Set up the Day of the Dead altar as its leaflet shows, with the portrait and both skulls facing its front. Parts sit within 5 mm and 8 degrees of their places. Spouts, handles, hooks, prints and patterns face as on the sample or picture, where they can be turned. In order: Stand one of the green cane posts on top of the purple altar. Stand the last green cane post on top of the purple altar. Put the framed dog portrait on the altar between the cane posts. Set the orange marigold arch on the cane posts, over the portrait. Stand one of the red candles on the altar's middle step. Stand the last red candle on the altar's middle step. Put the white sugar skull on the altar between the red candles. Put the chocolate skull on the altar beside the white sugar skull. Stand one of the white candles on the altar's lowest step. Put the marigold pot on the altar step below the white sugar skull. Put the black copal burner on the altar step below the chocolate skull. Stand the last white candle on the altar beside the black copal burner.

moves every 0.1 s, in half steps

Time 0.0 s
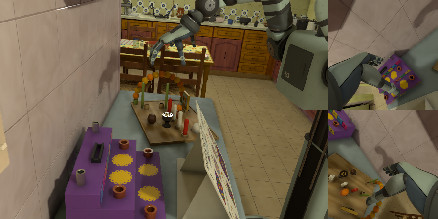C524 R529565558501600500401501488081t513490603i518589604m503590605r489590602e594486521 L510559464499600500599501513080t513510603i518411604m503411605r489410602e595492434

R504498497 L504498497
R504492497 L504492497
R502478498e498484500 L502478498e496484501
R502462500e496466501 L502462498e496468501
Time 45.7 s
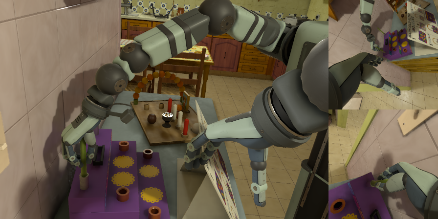C524 R464602384513599506413514452007t513528605i518547605m503548605r489543603e536518426 L529560324500600500566500425080t513510603i518411604m503411605r489410602e610491319

R502532502
R501532504m500499500
hold
R503518505
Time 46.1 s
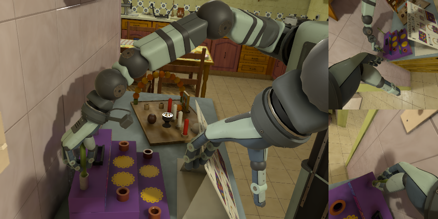C524 R463604384513599506413514452007t513528605i518547605m503548605r489543603e535521426 L528560324500600500566500425080t513510603i518411604m503411605r489410602e610491319

hold
Rt499507498
R503516505
R504520503t499506498
R504526503
R504528503t500506499
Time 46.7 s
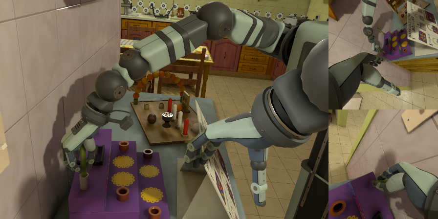C524 R464606384513599506413514452007t513528605i518546605m503548605r489543603e535522426 L529560324500600500566500425080t513510603i518411604m503411605r489410602e610491319

R503528505t500507498
R503526505t500509498m500498499
Rt500508498
hold
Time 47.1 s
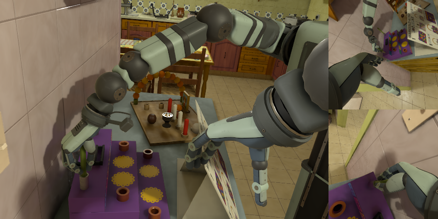C524 R463606384513599506413514452007t513527605i518546605m503548605r489543603e534523426 L529560324500600500566500425080t513510603i518411604m503411605r489410602e610491319

Rt500507498m500499500
Rt500505499
R503518505t500502500
R503512505t499500500m500501500
R503504505t500499500i500501500r500501500
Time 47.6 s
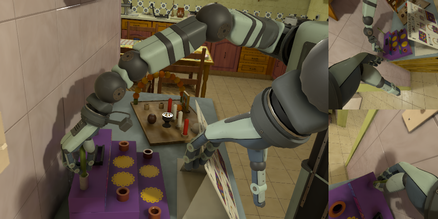C524 R463606384513599506413514452009t513526605i518546605m503548605r489543603e534523426 L528560324500600500566500425080t513510603i518411604m503411605r489410602e610491319

R503496505i500502500m500502500r500502500
R504480503t500499500
R504460503t500497499i500504500m500504500r500504500
R503432505t500494499i500507500m500507500r500507500
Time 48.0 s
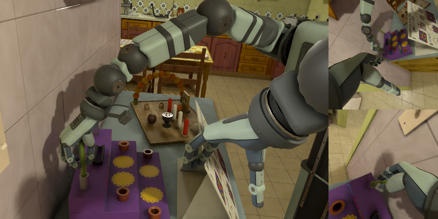C524 R463600384514599506414515452014t513524605i518549604m503551605r489546602e536519426 L528560323500600500566500425080t513510603i518411604m503411605r489410602e610491319

R505410505t500492499i500511501m500510500r500511500
R505410505t500491500i500513501m500511500r500513500
R505422507500502500500t500494500m500508500
R510448526498510500500m500505500r500509500
